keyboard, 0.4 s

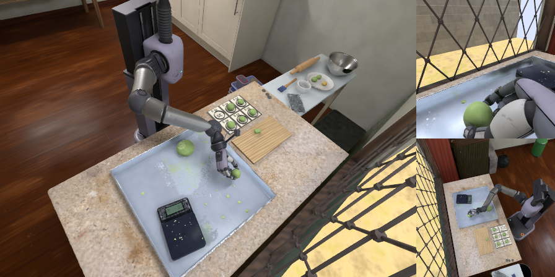R 188 762 384, 71 66 -25, -33 0 -94, 19, tips 13 17 105, 13 60 105, 5 37 59, -8 34 53. Base. Camera 863, 8 81 58, 99 -10 0

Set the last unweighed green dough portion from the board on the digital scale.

> a64 s65 e9 x15
